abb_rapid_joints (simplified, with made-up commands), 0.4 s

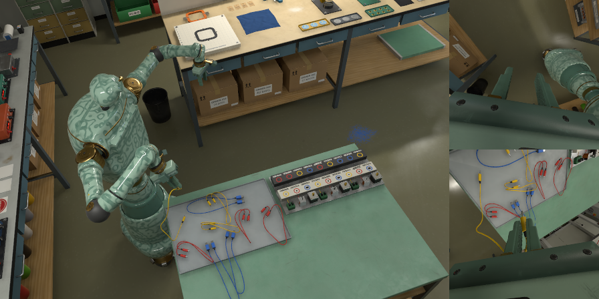R joints 104 59 -72 118 -141 122 -99, 472 -283 349, 45 -6 -89, 83 40 40, 9. L joints 68 88 -48 105 143 -134 54, 360 499 265, 0 0 -100, -23 -97 0, 41. Torso joints 390. Base. Camera 989 -1072 1640, -22 61 -77, 97 23 -9
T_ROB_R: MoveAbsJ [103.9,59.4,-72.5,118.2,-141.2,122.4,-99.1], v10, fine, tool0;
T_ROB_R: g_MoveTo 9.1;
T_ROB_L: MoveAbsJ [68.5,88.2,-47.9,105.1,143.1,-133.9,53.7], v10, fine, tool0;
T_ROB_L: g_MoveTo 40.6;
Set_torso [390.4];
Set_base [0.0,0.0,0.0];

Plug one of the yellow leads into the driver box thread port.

T_ROB_R: MoveAbsJ [137.0,46.5,-101.4,101.2,-145.1,130.0,-129.2], v400, fine, tool0;
T_ROB_R: g_MoveTo 0.5;
T_ROB_L: MoveAbsJ [68.4,88.2,-47.9,105.2,143.0,-133.8,53.6], v10, fine, tool0;
Set_base [0.0,-0.1,0.0];
